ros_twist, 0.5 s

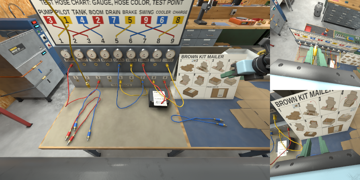R 504 -439 262, 57 0 -82, 0 -100 0, 27. L 546 249 717, 66 1 -75, 1 -100 -1, 14. Base. Head 0 47. Camera 142 0 550, 68 0 -73, 0 -100 0

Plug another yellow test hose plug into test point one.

right_twist: {linear: {x: 0.000, y: 0.000, z: 0.000}, angular: {x: 0.00, y: 0.00, z: 0.00}}
right_gripper: {position: 0.027}
left_twist: {linear: {x: 0.000, y: 0.000, z: 0.000}, angular: {x: 0.00, y: 0.00, z: 0.00}}
left_gripper: {position: 0.000}
cmd_vel: {linear: {x: 0.000, y: 0.000}, angular: {z: 0.000}}
head: {pan: 0.00, tilt: 0.00}
